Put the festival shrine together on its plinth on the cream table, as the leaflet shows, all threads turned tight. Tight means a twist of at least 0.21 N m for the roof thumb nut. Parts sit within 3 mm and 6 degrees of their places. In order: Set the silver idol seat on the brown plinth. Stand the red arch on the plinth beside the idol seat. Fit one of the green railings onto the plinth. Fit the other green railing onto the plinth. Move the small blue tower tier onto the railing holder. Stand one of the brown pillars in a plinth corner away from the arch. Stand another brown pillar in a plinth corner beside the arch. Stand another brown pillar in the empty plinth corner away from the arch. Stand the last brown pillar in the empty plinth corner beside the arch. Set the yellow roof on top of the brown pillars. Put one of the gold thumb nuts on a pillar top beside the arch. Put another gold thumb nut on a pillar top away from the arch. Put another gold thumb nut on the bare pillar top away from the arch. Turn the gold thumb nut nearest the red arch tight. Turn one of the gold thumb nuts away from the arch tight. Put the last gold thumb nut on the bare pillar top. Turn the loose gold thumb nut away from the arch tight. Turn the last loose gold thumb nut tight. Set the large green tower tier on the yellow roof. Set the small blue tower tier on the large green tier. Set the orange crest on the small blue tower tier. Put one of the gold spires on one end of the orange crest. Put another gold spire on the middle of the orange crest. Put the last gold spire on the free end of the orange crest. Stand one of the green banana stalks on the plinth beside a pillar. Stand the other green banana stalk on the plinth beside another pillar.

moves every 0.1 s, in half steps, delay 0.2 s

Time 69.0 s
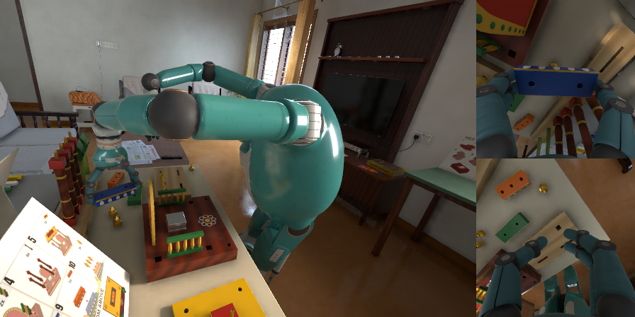C522 R415584492500600499530501595025t500479645i512520646m488520646e468510542 L418593405499600499423499436113t500566646i512436647m488436647e473522354

L527456596500570498500
L537474597500570498500
L545490595500568500500
L554510592500570500500
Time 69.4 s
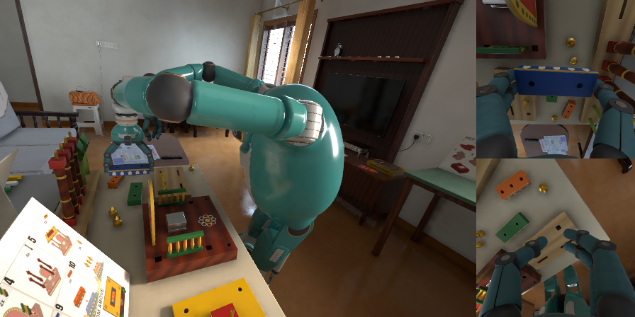C522 R415584492500600499530501595025t500479645i512520646m488520646e468510542 L425585425499600499401499484113t500566646i512436647m488436647e469518364

L557526584500568500500
L560542577500568498500
L563552571500570498500
L564556565500570500500
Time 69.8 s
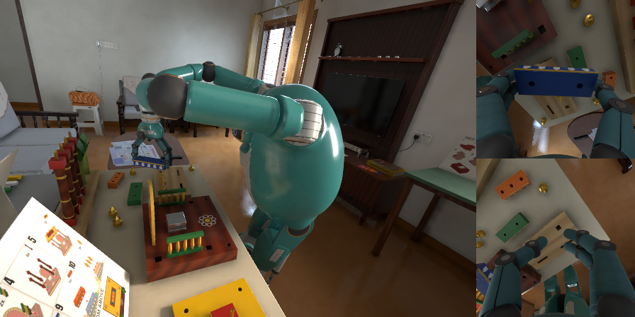C522 R415584492500600499530501595025t500479645i512520646m488520646e468510542 L437591443499600499406500535113t500566646i512436647m488436647e466521375

L563558563500568500500
L561566563500568498500
L555570558500568498500
L544572544502564500500
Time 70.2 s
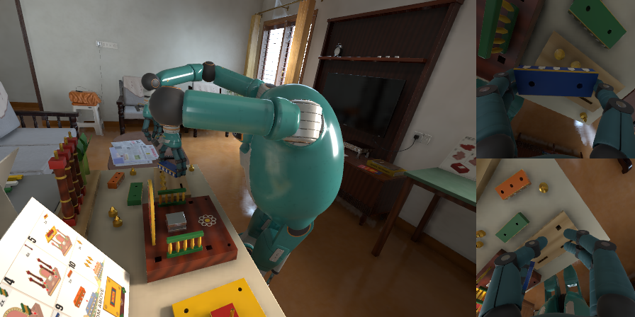C522 R415584492500600499530501595025t500479645i512520646m488520646e468510542 L450605457500600499437501577113t500566646i512436647m488436647e464528385

L530568529502552500500
L516554515500534500500
L505536505500516500500
L500526500
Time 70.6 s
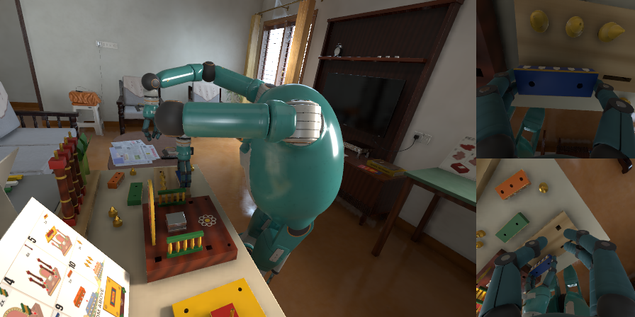C522 R415584492500600499530501595025t500479645i512520646m488520646e468510542 L456618463499600499465501594113t500566646i512436647m488436647e464537392

L500522500
hold
hold
L500502500500500500500t500484502i500515502m500513502
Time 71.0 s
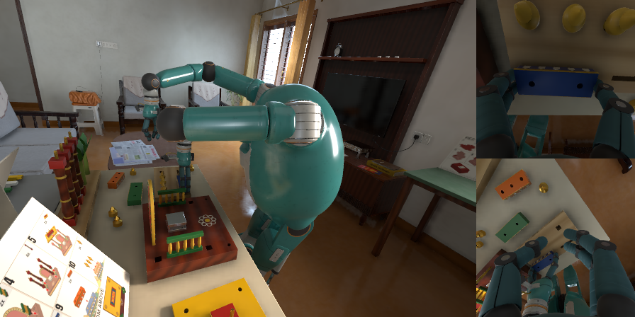C522 R415584492500600499530501595025t500479645i512520646m488520646e468510542 L456621463499600499466500594113t500566646i512436647m488436647e464540393

hold
Lt500488502i500511502m500510502
Lt500496501i500504501m500503501
L500500500t500501500i500499500m500499500
L500498500t500502500i500498500m500498500
L500494500t500503500i500497500m500497500
L500470500t500504500i500496500m500496500
L500444500t500505500i500494500m500494500e497458495
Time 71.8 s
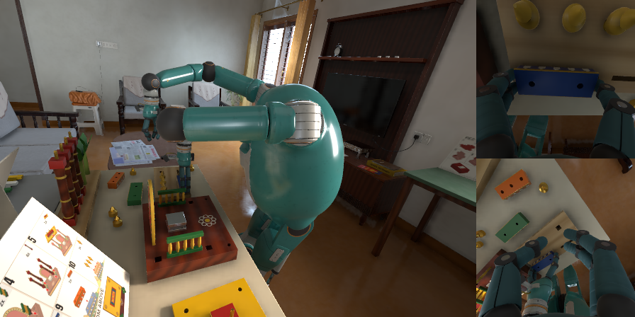C522 R415584492500600499530501595025t500479645i512520646m488520646e468510542 L456621463499600499466500594117t500569645i512434647m488434647e464539393

L500418500i500495500
L500404500
L500396500m500499500
L498396500
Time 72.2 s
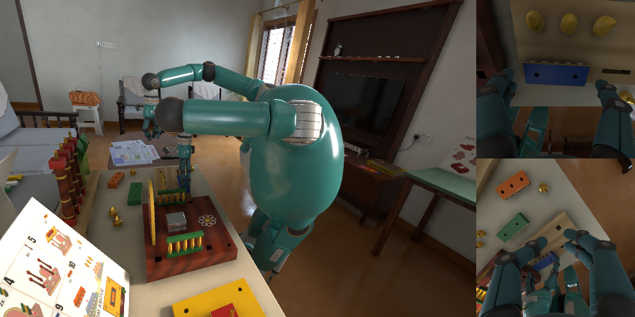C522 R415584492500600499530501595025t500479645i512520646m488520646e468510542 L456605463499600500466500594126t500574645i512427647m488427647e463529391

L500396500
L500398500
L500412500
L500434500
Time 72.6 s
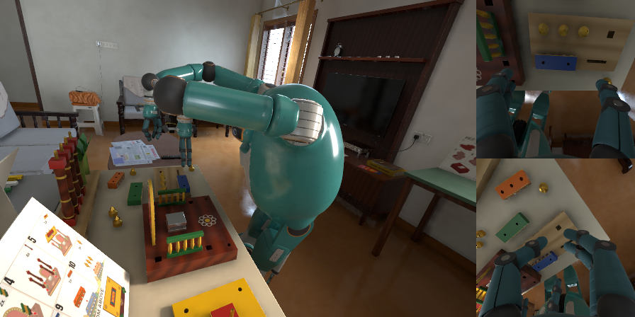C522 R415584492500600499530501595025t500479645i512520646m488520646e468510542 L456585463499600500466500594126t500574645i512427647m488427647e464516389

L500466500
hold
hold
hold
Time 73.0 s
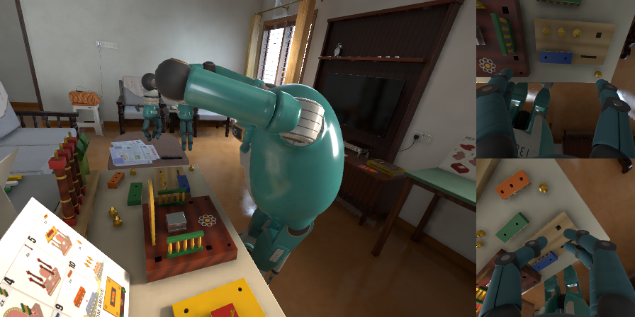C522 R415584492500600499530501595025t500479645i512520646m488520646e468510542 L456573463499600500466500594126t500574645i512427647m488427647e465512389

hold
B500500503
B501500511
B502500523
B503500536
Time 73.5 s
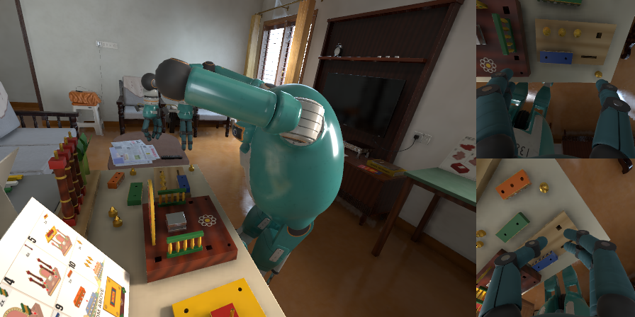C522 R414584489500600499528501596025t500479645i512520646m488520646e467510541 L456573461499600499464500593126t500574645i512427647m488427647e466512388

B504500547
B505499556
B505499563
B506500570
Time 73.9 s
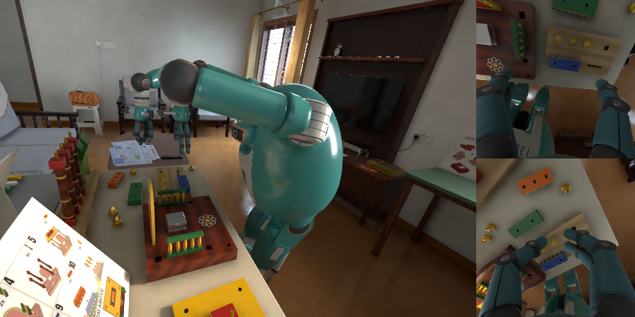C522 R408584468500600499514501599025t500479645i512520646m488520646e454510529 L453573446499600499451500587126t500574645i512427647m488427647e473512377

B506500575
B507500578
B507500578
B507500576
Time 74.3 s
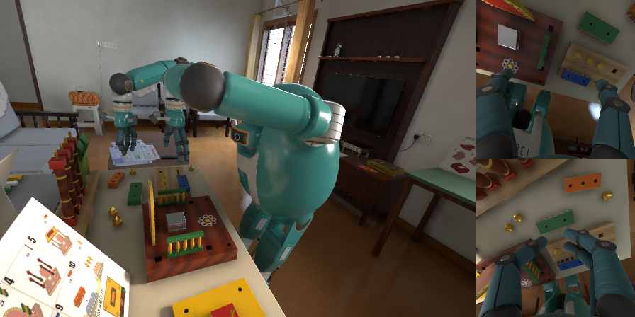C522 R406584435500600500491501600025t500479645i512520646m488520646e437510505 L454573424499600499433500574126t500574645i512427647m488427647e489512361

B506500572
B505500567
B505500559
B504500550
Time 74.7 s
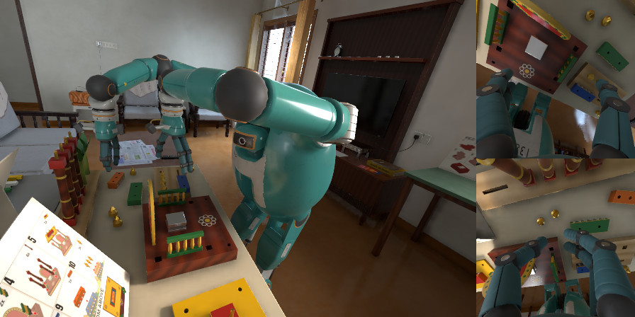C522 R409584408501600500473500596025t500479645i512520646m488520646e426510479 L459573406500600499420500560126t500574645i512427647m488427647e507512350

B503500539
B502500527
B502499515
hold
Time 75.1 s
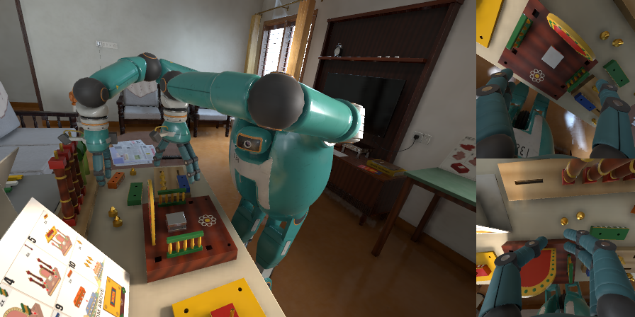C522 R414584390501600500461500592025t500479645i512520646m488520646e422510463 L464573395500600499413500550126t500574645i512427647m488427647e519512345

hold
hold
hold
hold
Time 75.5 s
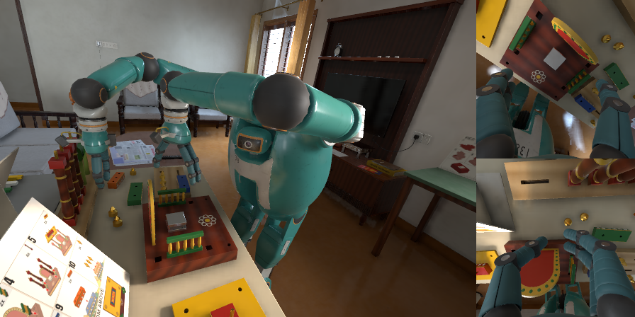C522 R414584389501600500460501592025t500479645i512520646m488520646e421510462 L464573394500600499413500549126t500574645i512427647m488427647e519512345

hold
hold
R488484502500520500500t500492500i500508500m500508500 L514498474500496500500
R473466502500542500500t500483500i500517500m500517500 L529494446500492500500
R461452502500560500500t500483500i500518500m500518500 L543492424500486500500
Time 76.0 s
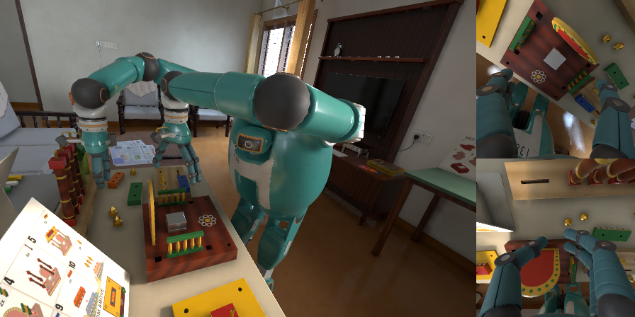C522 R414584389501600500461501592025t500478645i512521646m488521646e421510462 L464573394500600499413500549126t500574645i512427647m488427647e521512343

R457448503500570500500t500488500 L549490413500482500500
R452444506500574500500i500506500m500506500 L549490409500476500500
R453444504500574500500 L549490409500470500500
R453444504500572500500 L549490409500466500500
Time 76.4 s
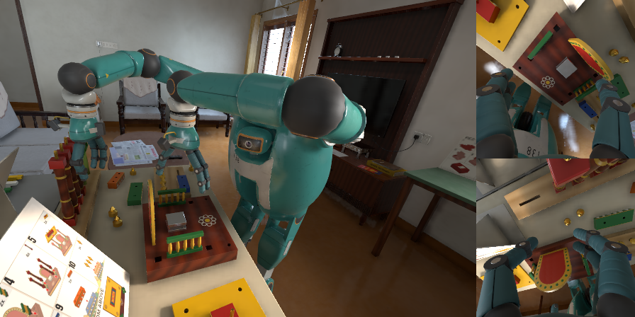C522 R404572390500600499514501599061t500461645i512538647m488538646e423505463 L475571374499600499407500536126t500574645i512427647m488427647e536511332

R455444505500572500500 L551490409500464500500
R453446504502574500500 L552490407500462500500
R451450504502574498500 L549490409500462500500e580490479
R451470504500570500500 L549490409500466500500e578490484
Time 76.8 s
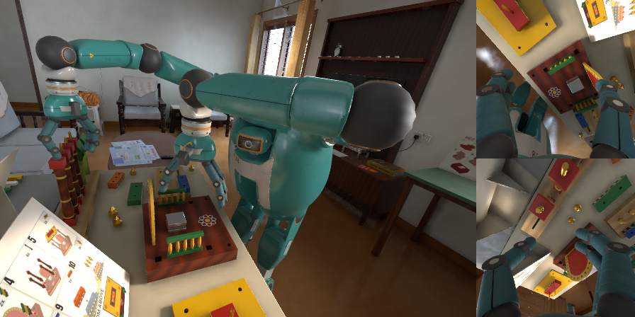C522 R395561391500600499558501581062t500460645i512539647m488539646e425502460 L485569357499600499401499513126t500574645i512427647m488427647e555510324

R455492505500564500500 L550490407500470500500e573492490
R471516503500544500500 L550492407500474498500
R488526500500522500500 L547490410500480500500
R498522500 L540492428498486500500
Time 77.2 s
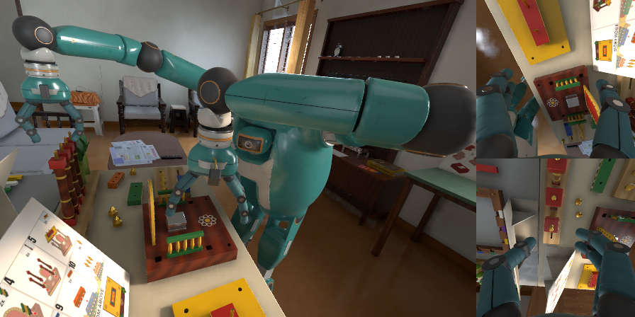C522 R385557392501600499591500542062t500460645i512539647m488539646e426503454 L497567335499600500401499487126t500574645i512427647m488427647e571508321

R500510500 L531494446498490500500
R500502502500500502500 L517498470
L506500489
hold
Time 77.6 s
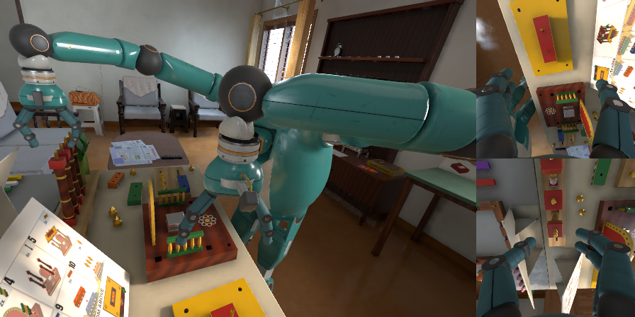C522 R385560392501600499592500539062t500460645i512539647m488539646e426504455 L504566323499600499402499479126t500574645i512427647m488427647e579509321

hold
hold
R500520498t500505500i500495500m500495500
R501540496502500500500
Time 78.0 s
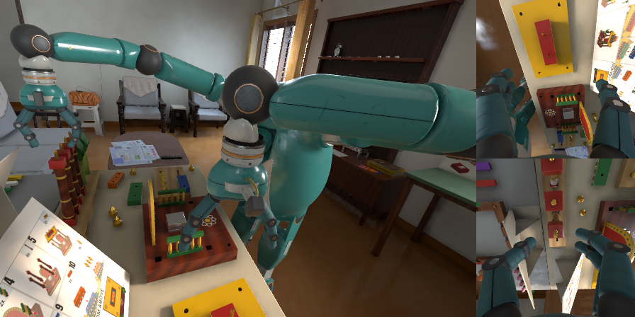C522 R385560392500600499592500539061t500460645i512539647m488539646e426504455 L504566323499600499402499479126t500574645i512427647m488427647e579509321

R500548498t500505500i500495500m500495500
R500542498t500505500i500495500m500495500
R500538500t500505500i500495500m500495500
R500534500t500505500i500495500m500495500
